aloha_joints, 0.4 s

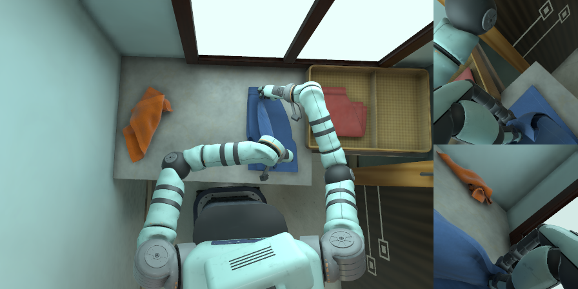R joints 41 25 -15 73 98 -75 -36, 576 -118 824, 12 30 -95, 36 88 32, 0, tips 13 28 104, 18 40 105, 3 40 106. L joints 64 6 -59 97 87 -100 30, 332 -145 884, -1 19 -98, 0 98 19, 0, tips 13 -32 105, 18 -44 106, 3 -44 105. Torso joints 241. Base. Camera 268 73 1989, 11 -1 -99, -6 -100 0
[1.123, 0.110, -1.026, 1.702, 1.513, -1.740, 0.530, 0.00, 0.013, -0.032, 0.105, 0.018, -0.044, 0.106, 0.003, -0.044, 0.105, 0.709, 0.436, -0.267, 1.267, 1.707, -1.316, -0.636, 0.00, 0.013, 0.028, 0.104, 0.018, 0.040, 0.105, 0.003, 0.040, 0.106, 0.241, 0.000, 0.000, 0.000]

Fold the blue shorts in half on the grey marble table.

[1.105, -0.010, -1.084, 1.501, 1.421, -1.629, 0.380, 0.00, 0.017, -0.069, 0.084, 0.015, -0.019, 0.092, 0.004, -0.033, 0.099, 0.682, 0.428, -0.216, 1.177, 1.800, -1.335, -0.801, 0.00, 0.018, 0.063, 0.086, 0.014, 0.017, 0.091, 0.005, 0.027, 0.098, 0.242, 0.000, 0.000, 0.000]
